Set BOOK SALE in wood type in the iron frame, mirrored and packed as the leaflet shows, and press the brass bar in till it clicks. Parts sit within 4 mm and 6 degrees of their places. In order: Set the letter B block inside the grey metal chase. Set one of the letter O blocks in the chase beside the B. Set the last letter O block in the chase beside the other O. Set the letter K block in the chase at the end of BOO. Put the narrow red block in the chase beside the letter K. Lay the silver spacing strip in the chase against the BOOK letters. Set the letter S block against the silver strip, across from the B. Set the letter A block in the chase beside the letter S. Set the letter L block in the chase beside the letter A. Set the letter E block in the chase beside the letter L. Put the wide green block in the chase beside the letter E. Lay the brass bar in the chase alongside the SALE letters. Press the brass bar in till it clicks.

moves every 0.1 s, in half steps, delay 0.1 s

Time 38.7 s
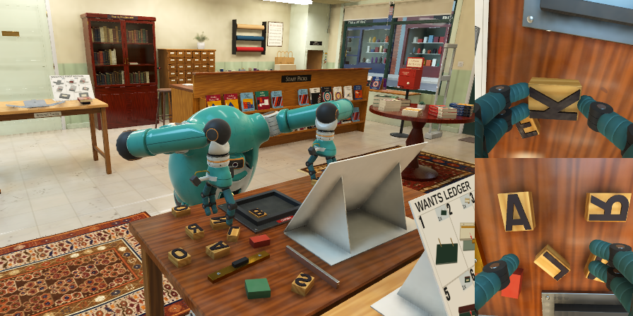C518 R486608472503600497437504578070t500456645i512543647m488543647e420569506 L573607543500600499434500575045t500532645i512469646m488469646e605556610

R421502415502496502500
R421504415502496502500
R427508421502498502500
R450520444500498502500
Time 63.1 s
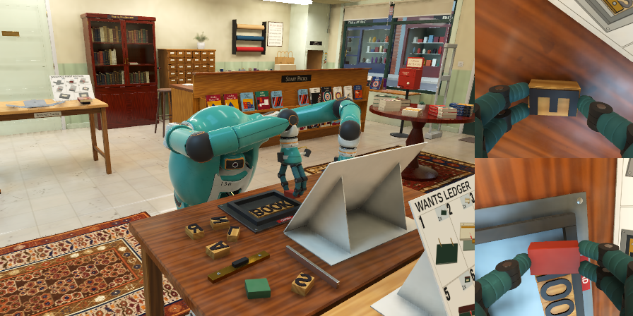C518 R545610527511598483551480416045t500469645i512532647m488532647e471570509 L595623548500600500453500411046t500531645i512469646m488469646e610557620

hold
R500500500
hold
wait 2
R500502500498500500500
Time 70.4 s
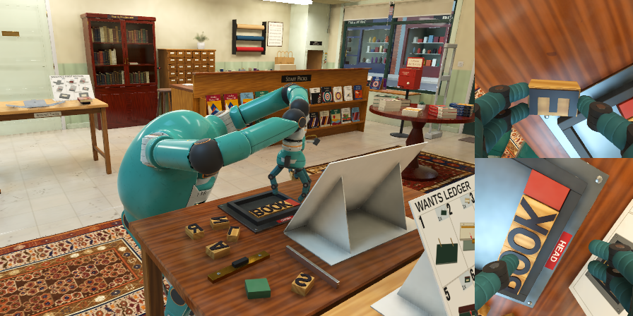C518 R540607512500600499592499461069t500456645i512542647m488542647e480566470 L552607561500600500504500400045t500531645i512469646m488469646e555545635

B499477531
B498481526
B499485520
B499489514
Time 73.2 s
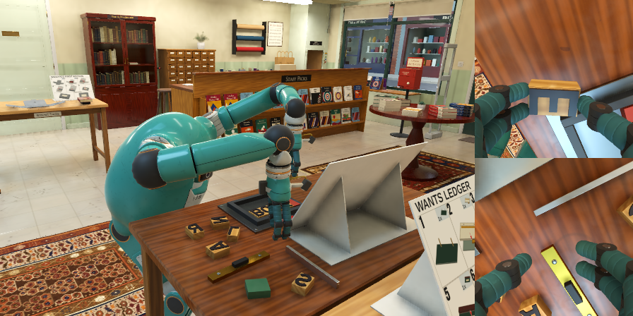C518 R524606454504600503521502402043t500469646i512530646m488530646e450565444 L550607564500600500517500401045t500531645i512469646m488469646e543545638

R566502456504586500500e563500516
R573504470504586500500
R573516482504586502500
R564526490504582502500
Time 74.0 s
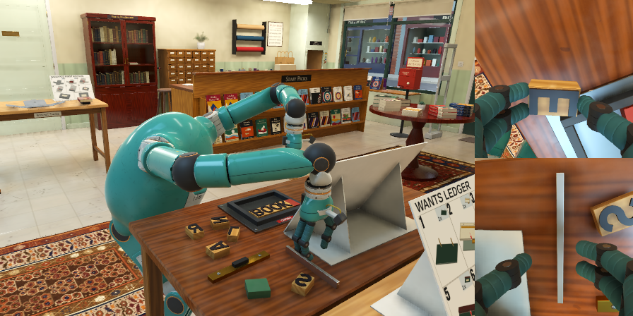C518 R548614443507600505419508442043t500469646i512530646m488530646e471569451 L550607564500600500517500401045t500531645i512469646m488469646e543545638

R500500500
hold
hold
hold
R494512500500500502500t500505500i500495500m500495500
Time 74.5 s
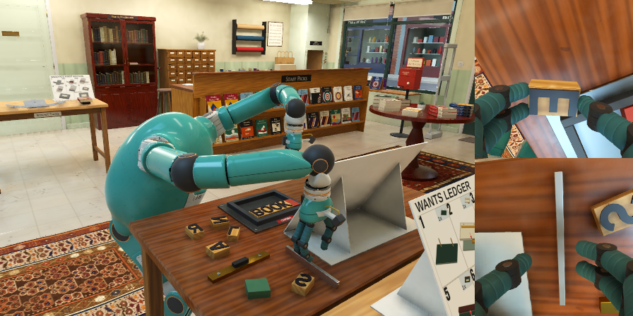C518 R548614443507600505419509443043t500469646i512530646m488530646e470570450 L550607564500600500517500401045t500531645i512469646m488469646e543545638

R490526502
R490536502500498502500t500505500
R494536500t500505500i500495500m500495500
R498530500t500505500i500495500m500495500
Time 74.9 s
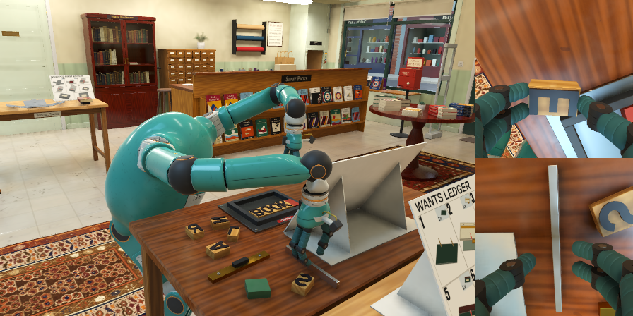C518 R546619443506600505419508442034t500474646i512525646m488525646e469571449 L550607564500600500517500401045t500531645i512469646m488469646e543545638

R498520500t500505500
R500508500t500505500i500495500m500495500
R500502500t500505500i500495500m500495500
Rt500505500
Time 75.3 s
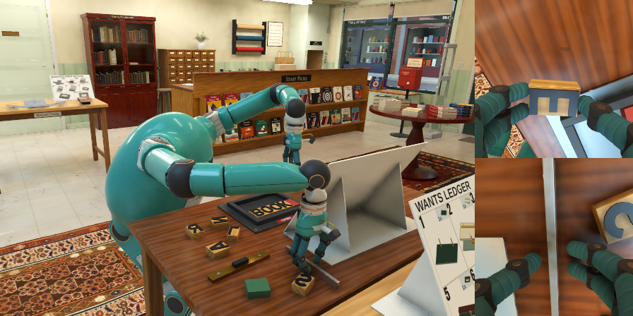C518 R546623443506600505419508442024t500479645i512520646m488521646e468573449 L550607564500600500517500401045t500531645i512469646m488469646e543545638

Rt500505500i500495500m500495500
Rt500505500i500495500m500495500
Rt500505500i500495500m500495500
Rt500505500i500495500m500495500
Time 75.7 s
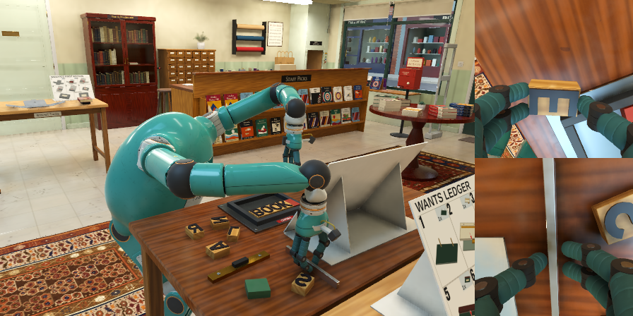C518 R546623443506600505419508442012t500485645i512515647m488515647e468573449 L550607564500600500517500401045t500531645i512469646m488469646e543545638

Rt500505500i500495500m500495500
Rt500500499i500498500m500495500
Rt500504498i500498499m500498499
Rt500510495i500493497m500494497
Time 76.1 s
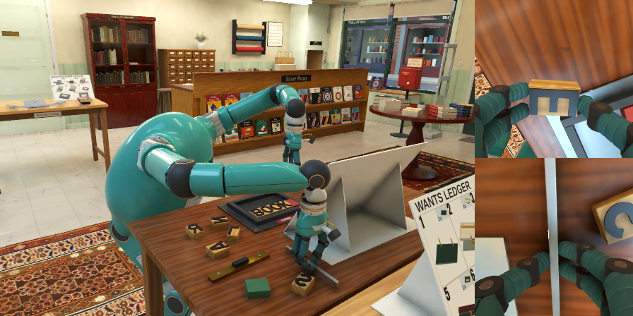C518 R546623443506600505419508442006t500488646i512511647m488511647e468573449 L550607564500600500517500401045t500531645i512469646m488469646e543545638

Rt500516493i500489495m500491495
R500496500t500516493i500488495m500489495
R500476502500502500500t500515493
R498450504500506500500i500488495m500488495
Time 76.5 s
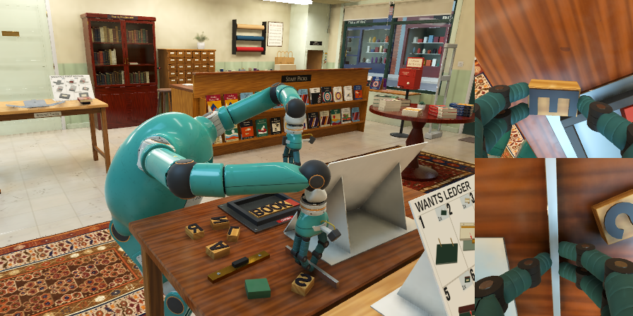C518 R546623443506600505419508442003t500490645i512511646m488511646e468573449 L550607564500600500517500401045t500531645i512469646m488469646e543545638

R485426516498528500500
R469416533498550502500
R442440558500560502500
R419476579500562502500e421472479
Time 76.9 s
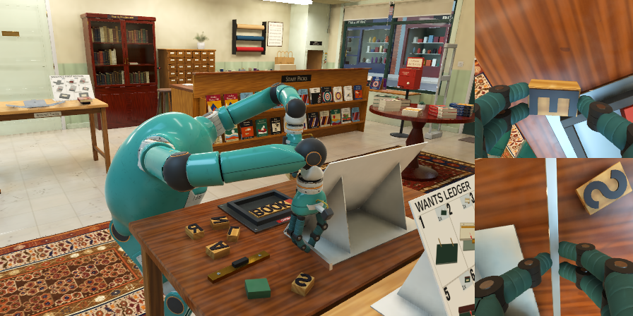C518 R544611445507600503411508454003t500490645i512511646m488511646e465567448 L550607564500600500517500401045t500531645i512469646m488469646e543545638

R409498587500564502500
R409498589500564502500
R413500593502562502500
R419500599502562500500
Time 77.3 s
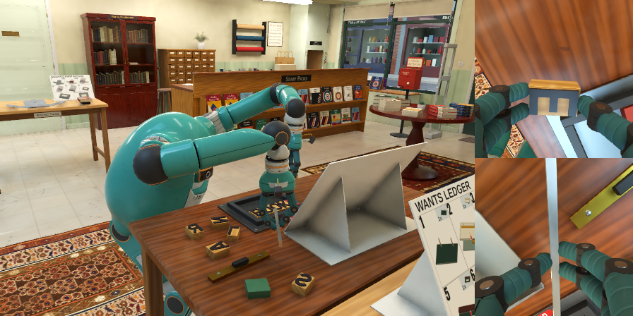C518 R523606463507600498400507505003t500490645i512511646m488510646e448563444 L550607564500600500517500401045t500531645i512469646m488469646e543545638

R438500608502562500500
R460500619502560500500
R492500626502538502500e574490514
R518500627502514502500e605492526
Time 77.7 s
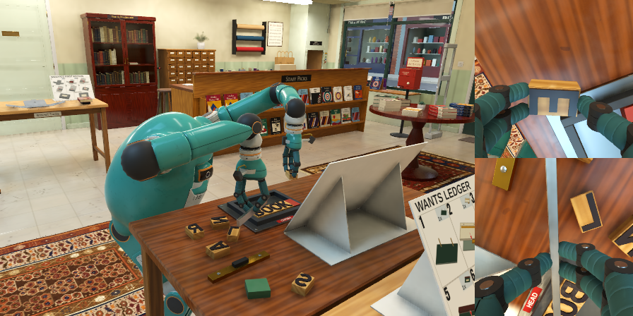C518 R509606486508600495413509548003t500490645i512511646m488511646e445560444 L550607564500600500517500401045t500531645i512469646m488469646e543545638

R534502625e621492540
R540502623e624492554
R542506619e620494566
R538514613e604498566
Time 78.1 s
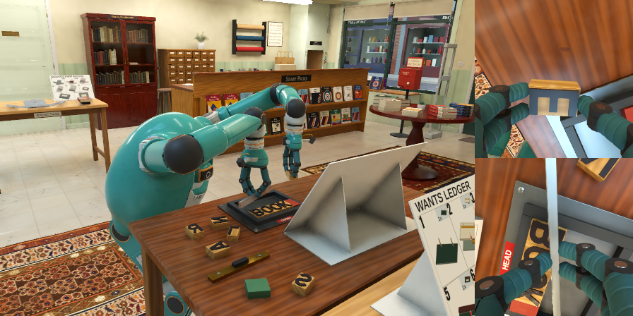C518 R513607509507600494416509553003t500490645i512511646m488511646e470558453 L550607564500600500517500401045t500531645i512469646m488469646e543545638

R526530575
R511538532500500500500
R502528508
hold
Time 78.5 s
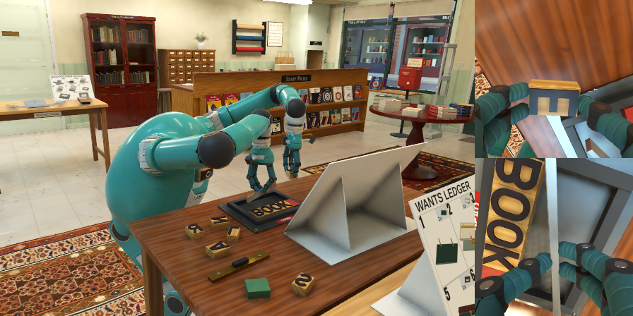C518 R519611529507600495416509553003t500490645i512511646m488511646e485560463 L550607564500600500517500401045t500531645i512469646m488469646e543545638

hold
hold
R504512498
R508524496498500502500
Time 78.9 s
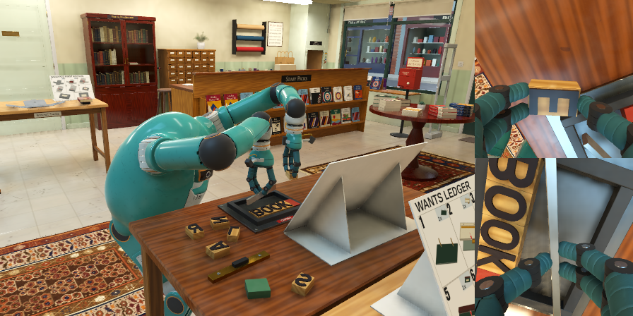C518 R519613529507600495416509553003t500490645i512511646m488511646e486560463 L550607564500600500517500401045t500531645i512469646m488469646e543545638

R508528498
R504526500
R500520500
R498514500
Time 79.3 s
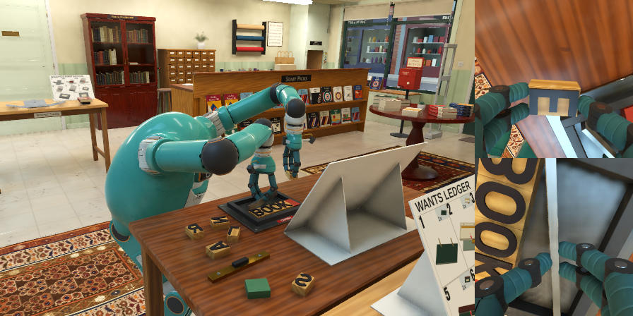C518 R521619529506600494416508553003t500490645i512511646m488511646e487563464 L550607564500600500517500401045t500531645i512469646m488469646e543545638

R498510500
R500506500
hold
R500500500
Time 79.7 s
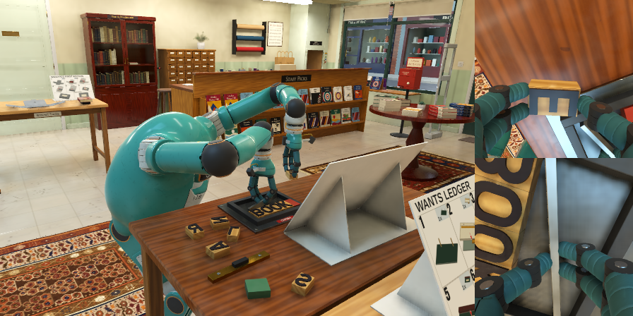C518 R521621529506600494416508553003t500490645i512511646m488510646e487565463 L550607564500600500517500401045t500531645i512469646m488469646e543545638

hold
R500500500
Rt500510495i500490496m500491496
Rt500504499i500497499m500497499
R500498500t500499500i500501500m500501500
R500496500t500498500i500502500m500502500
R500494500t500497500i500503500m500503500
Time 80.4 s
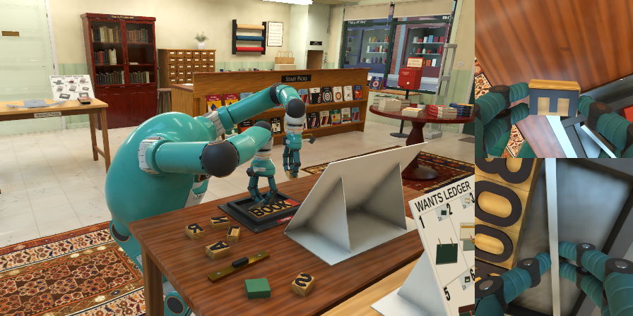C518 R520621529506600494416508553005t500489645i512512647m488511647e487565463 L550607564500600500517500401045t500531645i512469646m488469646e543545638

R500492500496500494500t500496500i500504500m500504500
R500488500492500488500t500488500i500512500m500512500
R498490500487500478500t500487500i500512500m500512500
R498494500481500471500
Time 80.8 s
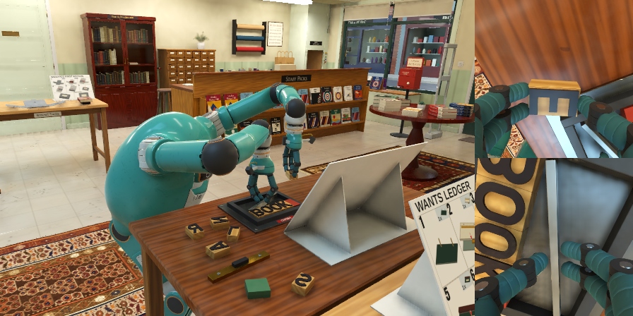C518 R521619529511599491416514553015t500484646i512517647m488516647e487563464 L550607564500600500517500401045t500531645i512469646m488469646e543545638

R500498500477500469500
R502500500479498471500t500498500
R500502500489498482500
R500500500496500492500
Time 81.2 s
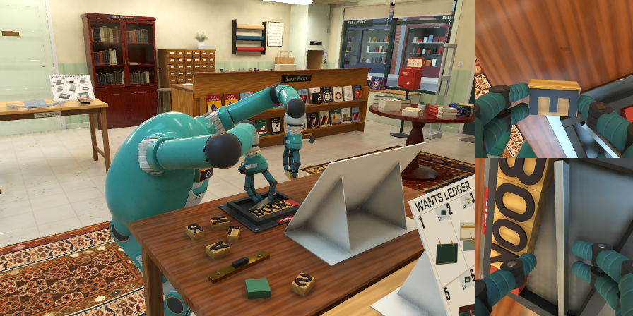C518 R521619529532592478422539549035t500474646i512526647m488525647e490560467 L550607564500600500517500401045t500531645i512469646m488469646e543545638

hold
hold
R500504500494500496500e506490510
R500506500488502490500e515490521
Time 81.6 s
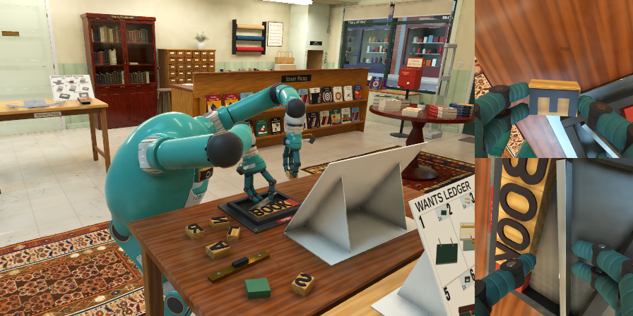C518 R521618529536590477423543548035t500473646i512526647m488526647e490560468 L550607564500600500517500401045t500531645i512469646m488469646e543545638

R502504496490510492500
R506504490496518496500
R510504486500526500500
R513502484500530500500e504488508
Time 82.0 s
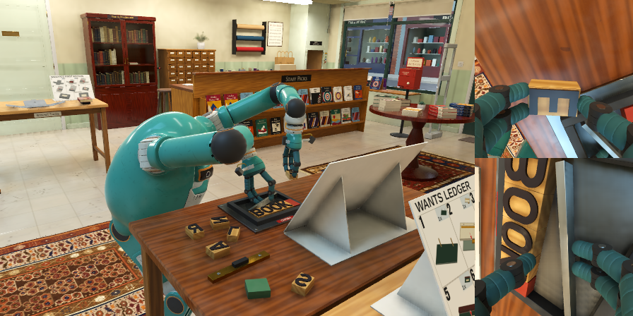C518 R522619527539587469429549551035t500473646i512526647m488526647e493559471 L550607564500600500517500401045t500531645i512469646m488469646e543545638

R513500480500530500500e500478512
R513500480500526500500e498484506
R515500480500520500500e498494500
R513502480500516500500
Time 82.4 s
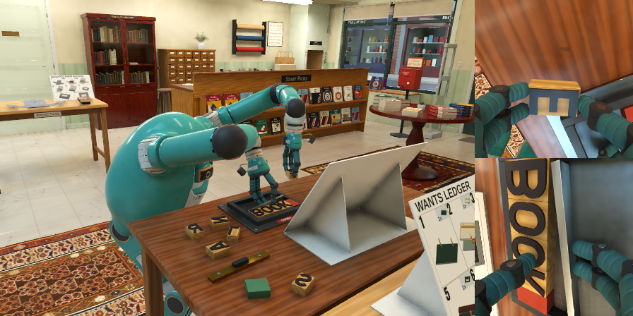C518 R525620523531587462442549565036t500473646i512526647m488526647e493556473 L550607564500600500517500401045t500531645i512469646m488469646e543545638

R510500486
R506500490
R502498494500500500500
R500498498
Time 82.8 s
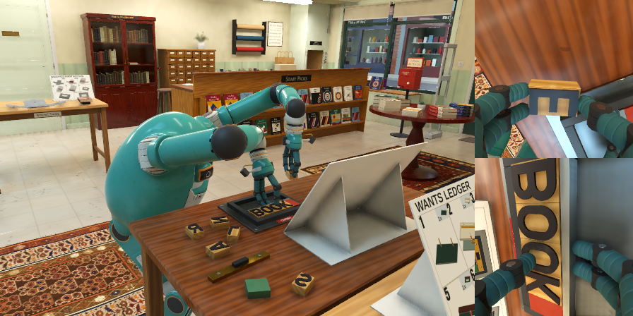C518 R527620520528587460446549569036t500473646i512526647m488526647e492556472 L550607564500600500517500401045t500531645i512469646m488469646e543545638

R498492504502500502500
R496484508504500504500
R496474508512500508500
R498468506518500511500
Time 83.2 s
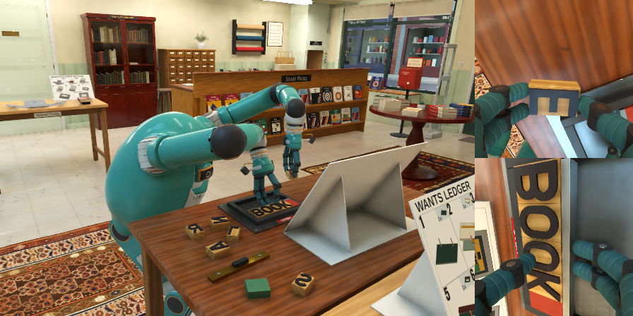C518 R526618521527588461446547569036t500473646i512527647m488526647e492556472 L550607564500600500517500401045t500531645i512469646m488469646e543545638

R498476502514500508500
hold
hold
hold
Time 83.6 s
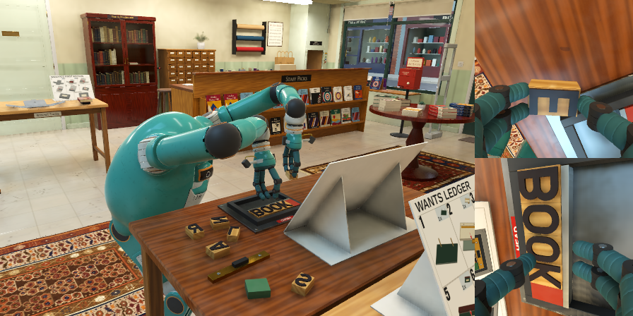C518 R526613522521593469443538573036t500473646i512526647m488526647e489554469 L550607564500600500517500401045t500531645i512469646m488469646e543545638

hold
hold
R500502500
hold
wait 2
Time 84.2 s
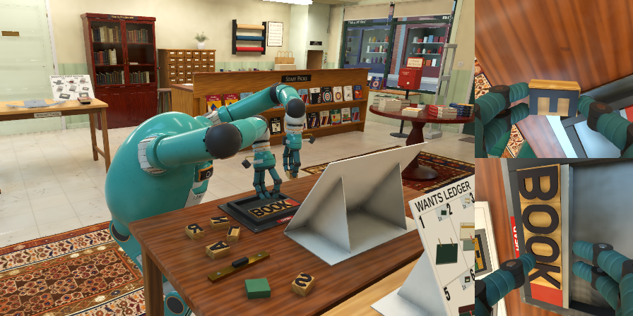C518 R526614522521593469443538573036t500473646i512526647m488526647e489554469 L550607564500600500517500401045t500531645i512469646m488469646e543545638

R498478492t500491500i500508500m500508500
R493458476t500483500i500516500m500516500
R480464437t500484500m500516500
R469482397e406498429
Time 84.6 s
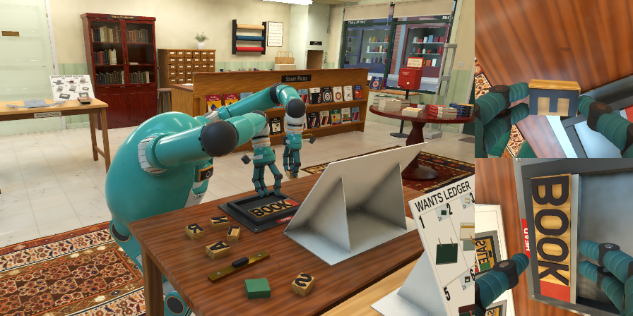C518 R525608518522592469443538573056t500463646i512536647m488536647e487553467 L550607564500600500517500401045t500531645i512469646m488469646e543545638

R470494375
R478496371i500502500
R494498372500502500500
R510500370504510498500
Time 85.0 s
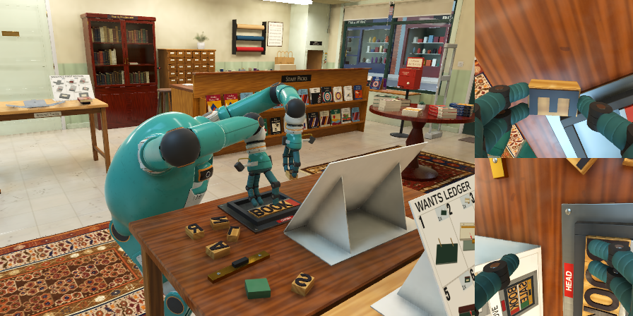C518 R520607495521593469443538573069t500456646i512542647m488543647e465554452 L550607564500600500517500401045t500531645i512469646m488469646e543545638

R524502371514532496500
R534500373524556493500e462508489
R540500373528570495500
R542498375526572497500
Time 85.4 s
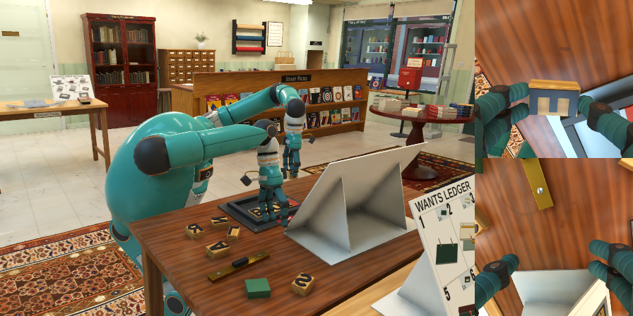C518 R526607464516596477468527591069t500456646i512543647m488543647e450558446 L550607564500600500517500401045t500531645i512469646m488469646e543545638

R542502379524570499500
R540500387522568501500
R533504403518560503500
R529506419514552502500e557498520
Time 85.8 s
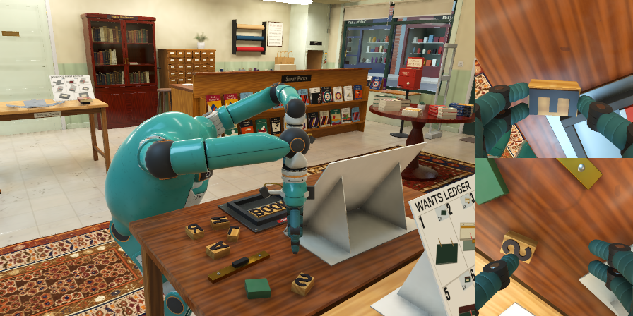C518 R535607439506599490518509598069t500456646i512543647m488543647e457560447 L550607564500600500517500401045t500531645i512469646m488469646e543545638

R529506425510546504500e569498528
R524512441508540504500e565506528
R515534466508536504500
R507534484504526502500
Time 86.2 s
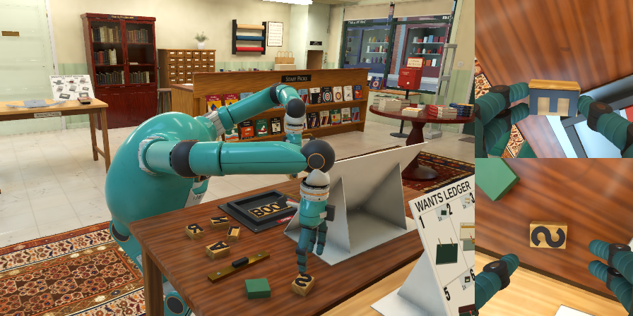C518 R541609425500600498549502587069t500456646i512543647m488543647e470561452 L550607564500600500517500401045t500531645i512469646m488469646e543545638

R502518496
R502502500500502500500
hold
hold
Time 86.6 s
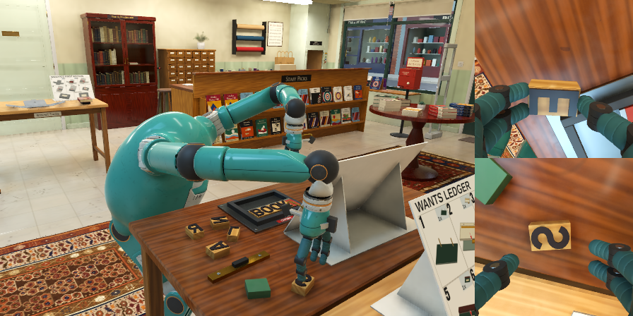C518 R541613424499600500556501583069t500456646i512543647m488543647e473564453 L550607564500600500517500401045t500531645i512469646m488469646e543545638

R500500500
R494506500500498500500t500505500i500495500m500495500
R486516504500496498500
R484528503500496498500t500505500m500495500
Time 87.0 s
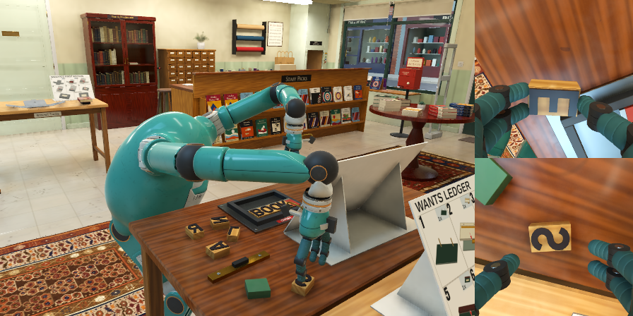C518 R541614424499600500555501584065t500458646i512541647m488541647e473564453 L550607564500600500517500401045t500531645i512469646m488469646e543545638

R488536502t500505500i500495500m500495500
R496534502500498500500t500505500i500495500m500495500
R500524500t500505500i500495500m500495500
R500514500t500505500i500495500m500495500
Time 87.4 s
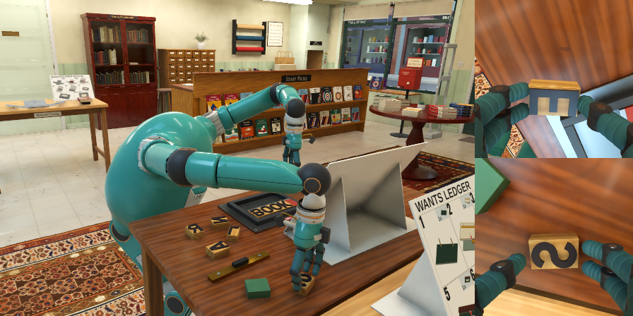C518 R539620424500600500553500585055t500463646i512536647m488536647e468566450 L550607564500600500517500401045t500531645i512469646m488469646e543545638

Rt500505500i500494500m500495500
Rt500505500i500494500m500495500
Rt500501500i500499500m500499500
Rt500508498i500495498m500495499
Rt500514496i500490497m500490498
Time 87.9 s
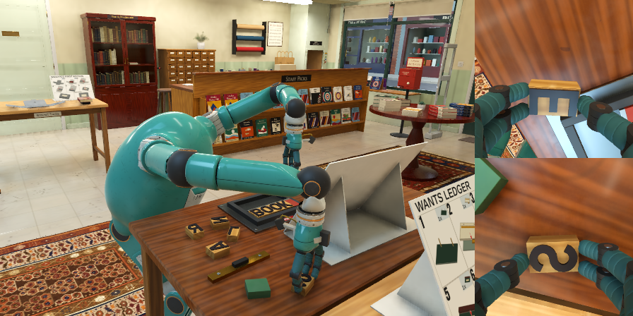C518 R539622425500600500553500585048t500467646i512532647m488532647e468567450 L550607564500600500517500401045t500531645i512469646m488469646e543545638

Rt500518495i500486497m500487497
hold
Ri500486497m500486497
hold
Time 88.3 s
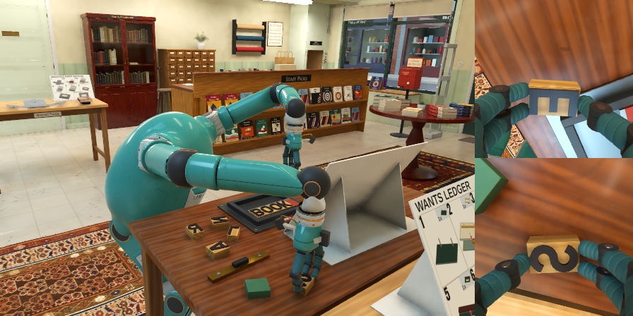C518 R539622425500600500553500585045t500469645i512531647m488531647e468567450 L550607564500600500517500401045t500531645i512469646m488469646e543545638

Rm500487497
R500498500
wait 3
R500478502
R498452506500494500500
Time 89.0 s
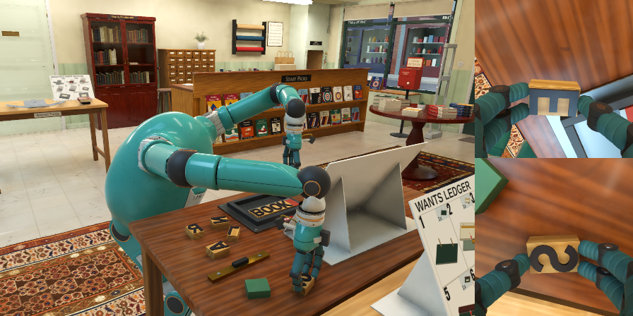C518 R539622425500600500553500585045t500469645i512531647m488531647e468567450 L550607564500600500517500401045t500531645i512469646m488469646e543545638

R493430524496472498500
R486424546494450498500
R478448573492442498500
R471480595492442498500
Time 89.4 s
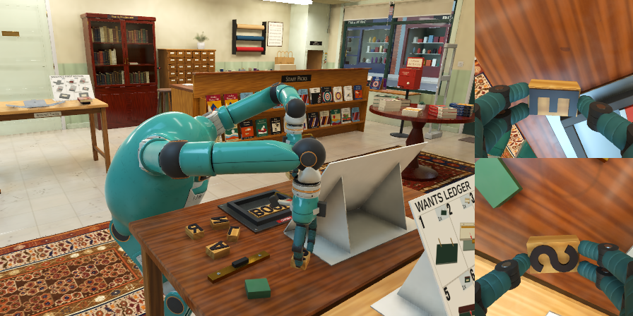C518 R536607431502600496530503595045t500469645i512531647m488531647e464561449 L550607564500600500517500401045t500531645i512469646m488469646e543545638

R468498607492440498500
R466500613492438500500
R466502617492438502500
R466500619490438502500e482484501
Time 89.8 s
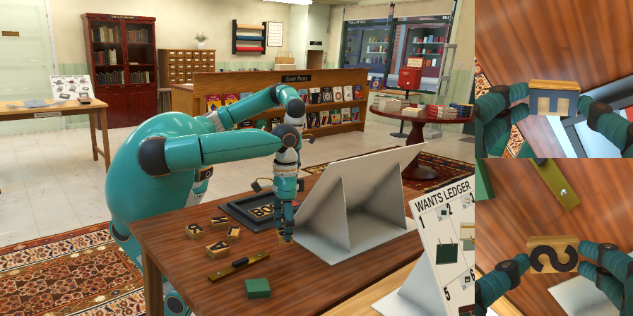C518 R529606454506599490486511598045t500469645i512531647m488531647e452559446 L550607564500600500517500401045t500531645i512469646m488469646e543545638

R464500619490438502500
R464500619490440504500
R466500617494458504500
R466500617498482502500
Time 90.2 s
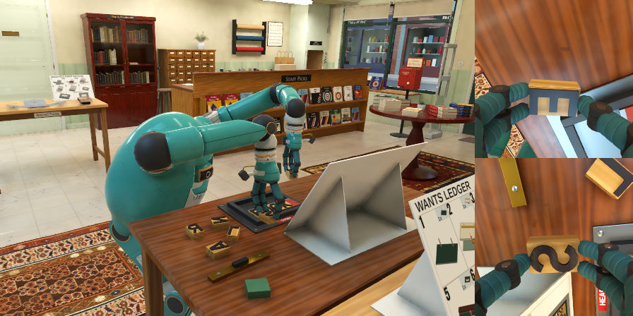C518 R521606476510598485448518584045t500469645i512531647m488531647e451556447 L550607564500600500517500401045t500531645i512469646m488469646e543545638

R466502617502496502500
R466500619
R466502617e563474534
R466506615e569472542
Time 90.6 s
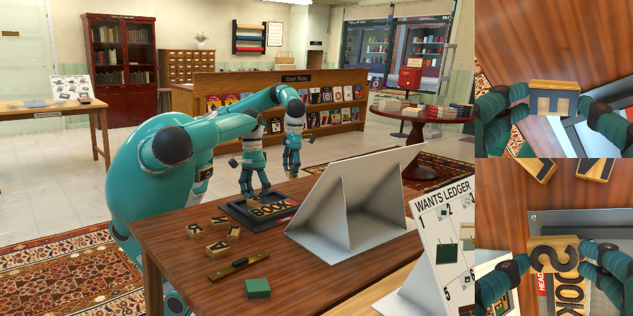C518 R512606504511598485441519579045t500469645i512531647m488531647e460553451 L550607564500600500517500401045t500531645i512469646m488469646e543545638

R473520585e557486534
R484532548
R495526518
hold
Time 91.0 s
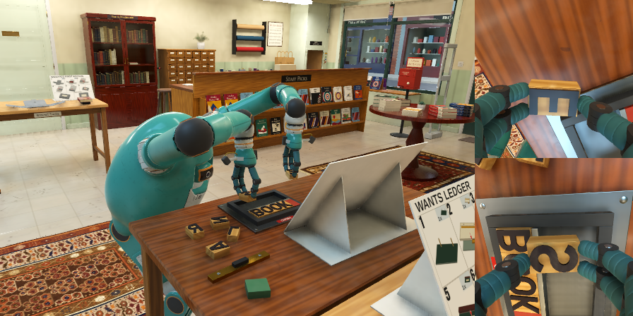C518 R507611519511598485441518579045t500469645i512531647m488531647e472550458 L550607564500600500517500401045t500531645i512469646m488469646e543545638

hold
R500500500
hold
R498512500
R496526500500500502500
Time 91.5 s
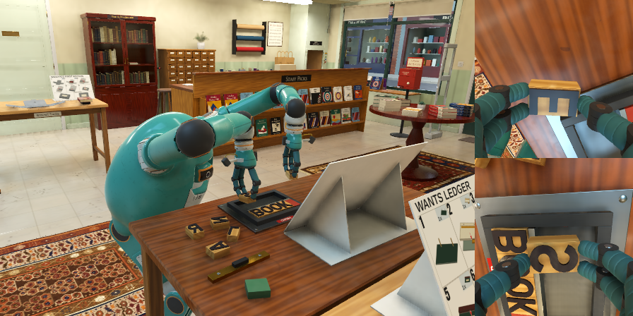C518 R507612519511598486441518579045t500469645i512531647m488531647e473550458 L550607564500600500517500401045t500531645i512469646m488469646e543545638

R496530500
R498526498
R498520496
R500516496498500500500
